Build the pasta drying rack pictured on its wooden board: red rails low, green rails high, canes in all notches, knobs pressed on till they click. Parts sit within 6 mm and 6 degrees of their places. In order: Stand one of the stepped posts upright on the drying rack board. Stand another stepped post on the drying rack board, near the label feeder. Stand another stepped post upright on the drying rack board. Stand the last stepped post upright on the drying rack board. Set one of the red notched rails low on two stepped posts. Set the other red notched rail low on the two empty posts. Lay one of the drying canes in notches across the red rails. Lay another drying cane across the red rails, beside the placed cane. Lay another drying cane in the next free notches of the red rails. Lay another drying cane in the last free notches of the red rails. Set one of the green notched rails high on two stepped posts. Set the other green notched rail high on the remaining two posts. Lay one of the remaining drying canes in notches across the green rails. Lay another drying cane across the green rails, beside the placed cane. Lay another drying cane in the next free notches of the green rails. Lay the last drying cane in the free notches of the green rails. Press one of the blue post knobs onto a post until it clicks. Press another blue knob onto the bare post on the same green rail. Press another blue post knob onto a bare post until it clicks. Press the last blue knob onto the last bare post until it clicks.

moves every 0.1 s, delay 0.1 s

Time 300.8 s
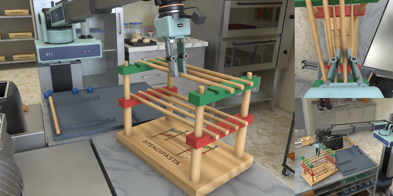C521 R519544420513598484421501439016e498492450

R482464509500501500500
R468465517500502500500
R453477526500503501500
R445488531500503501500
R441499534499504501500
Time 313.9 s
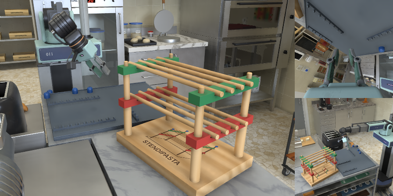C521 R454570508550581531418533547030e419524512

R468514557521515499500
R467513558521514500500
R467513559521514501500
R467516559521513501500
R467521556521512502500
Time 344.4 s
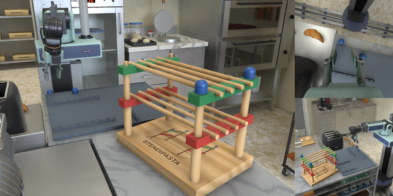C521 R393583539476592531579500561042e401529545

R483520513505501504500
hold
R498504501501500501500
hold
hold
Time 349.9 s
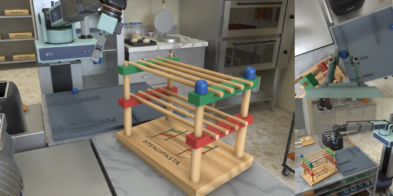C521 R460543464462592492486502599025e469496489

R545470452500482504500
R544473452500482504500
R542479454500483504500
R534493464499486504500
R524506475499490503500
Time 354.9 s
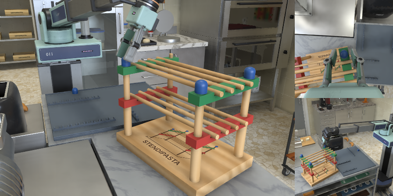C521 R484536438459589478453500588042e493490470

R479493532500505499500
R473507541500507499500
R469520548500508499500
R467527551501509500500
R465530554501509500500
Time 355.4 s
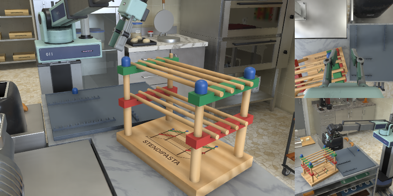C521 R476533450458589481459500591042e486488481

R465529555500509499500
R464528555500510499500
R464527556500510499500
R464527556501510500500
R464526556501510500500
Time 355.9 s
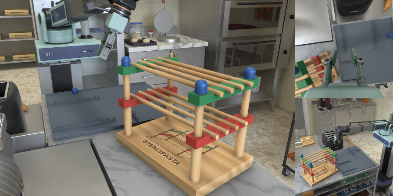C521 R462545473457589487472500596042e472498500

R464526556501510500500
R464527556500509500500
R464529556500509500500
R465530555500509500500
R465529555500510500500
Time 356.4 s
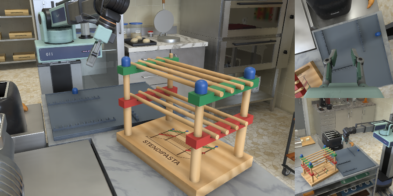C521 R447556496456590493485500599042e457509520

R465529555501510501500
R464528556501510501500
R464526556501509501500
R464525556500509501500
R464525556500509501500
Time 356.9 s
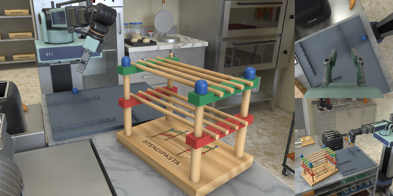C521 R432568519455589500499500600042e443520540

R465528554500509501500
R467533550500509501500
R475535539500507501500
R484535526500505501500
R493524513
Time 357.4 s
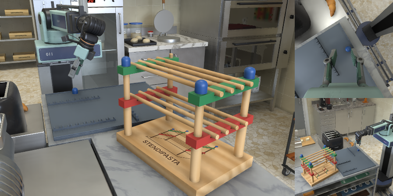C521 R418580540454588505511500599042e430530558

R497513505
hold
hold
hold
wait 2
R501510500
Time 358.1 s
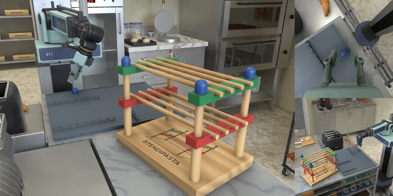C521 R416587544453588506513500599042e428535561

R501520500
R501527499
R500526499
R500522500500500499500
R500518500
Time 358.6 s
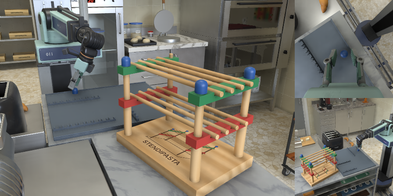C521 R416595544453588506513500599042e429541561

R500512500
hold
hold
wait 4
R500500500500500500460
R500500500500500500460
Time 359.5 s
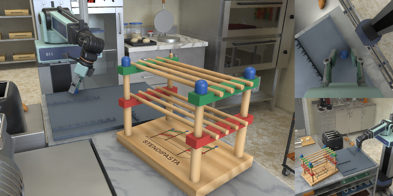C521 R416599544454589506513500599042e428545561

R500500500500500500460
R500500500500500500469
hold
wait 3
R501485500
R503470498500499500500
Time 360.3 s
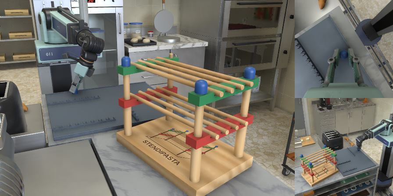C521 R416599544454589506513500599025e428545561

R512455491500496499500
R522451482500493499500
R535455472501490498500
R544462465501487498500
R550469460501485498500
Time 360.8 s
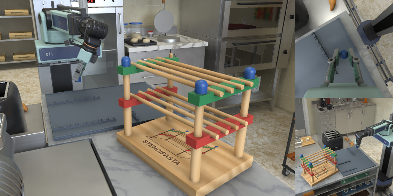C521 R424581538455589503505499600025e433532557

R553472458500484498500
R554473458500484498500
R553472459500484497500
R552471459500485498500
R551470459500485498500
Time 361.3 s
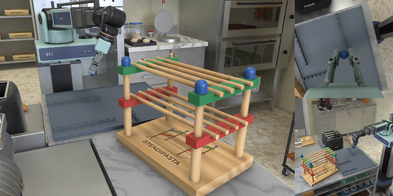C521 R445569521458591494483499599025e451521545

R551469459500485499500
R551469460499484499500
R551469460499484499500
R552471460499484499500
R553472459499484500500
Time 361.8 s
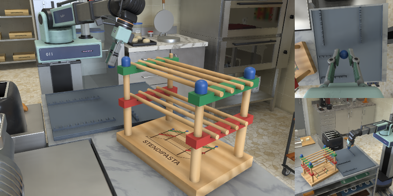C521 R467557504462591485462500592025e470509532

R553472459499484500500
R552472458499484500500
R552472459499485500500
R552471459499485501500
R552470460498485501500
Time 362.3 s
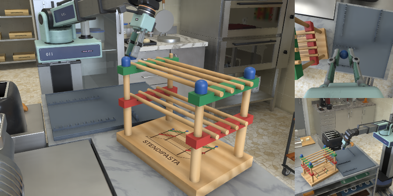C521 R488545487467591476442500581025e488499520

R551469460498484502500
R550469460498485502500
R549472461498485502500
R547479463498486502500
R538493471498489502500
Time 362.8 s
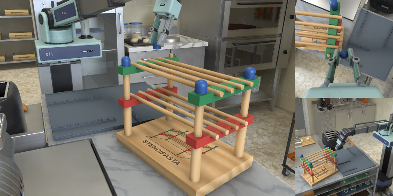C521 R509532470470590467426500567025e507488507

R527506479499492501500
R514511489
hold
hold
R500500500
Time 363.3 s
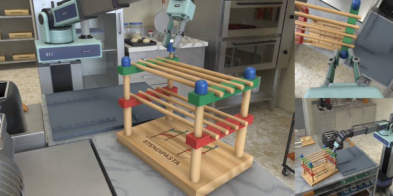C521 R518534463472589463420500560025e516488501

hold
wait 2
R500505500499499500500
R499510500499499501500
R499514500
R499515500
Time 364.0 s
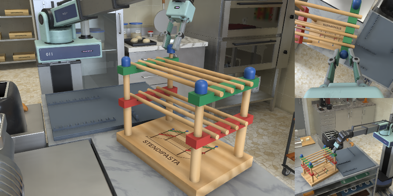C521 R518535463472588462420500559025e516490502

R500514499
R500513499
R500508499
R500505499
R500500499
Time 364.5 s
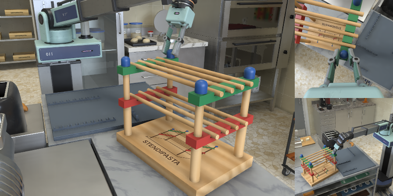C521 R518539463472588462419500559025e516494502

R500495500
R500494500
hold
hold
R500498500
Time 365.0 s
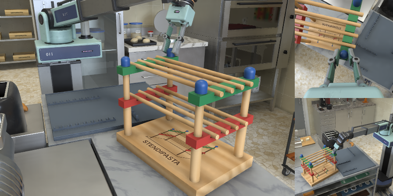C521 R518538463472588462420500559025e516493502

hold
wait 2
R500502500
R500505501
hold
R500503500
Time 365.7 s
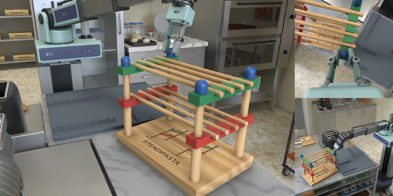C521 R518538463472588462420500559025e516493502

hold
R500500500
hold
hold
R500500500500500500539
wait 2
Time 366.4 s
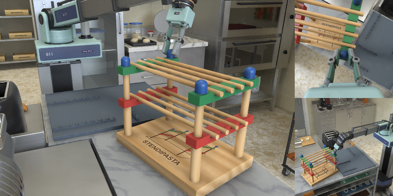C521 R518539463472588462420500559025e516494502

hold
hold
hold
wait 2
R499488501
R497476504
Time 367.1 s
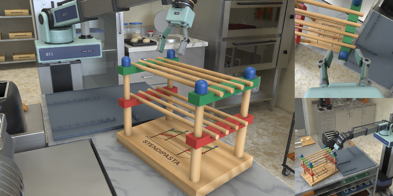C521 R518539463472588462420500559064e516494502

R491463512
R484458521
R478456527
R476457530
R478463527
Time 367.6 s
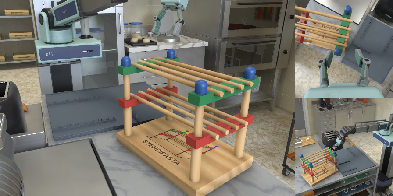C521 R513524470472588462419500559064e512482507

R483470522
R489482514
R495491506
hold
hold
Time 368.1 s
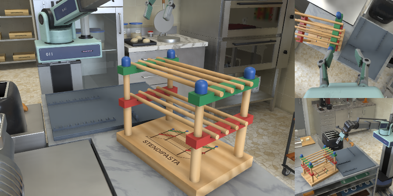C521 R507514477472588462419500559064e506472515

hold
hold
hold
hold
hold
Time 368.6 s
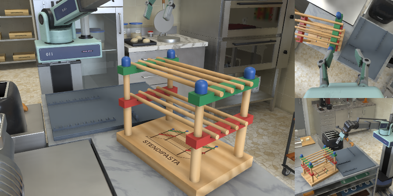C521 R507514477472588462420500559064e506472515

hold
hold
hold
hold
hold
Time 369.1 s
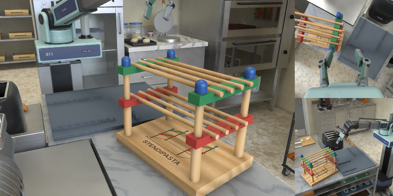C521 R507514477472588462420500559064e506472515

done
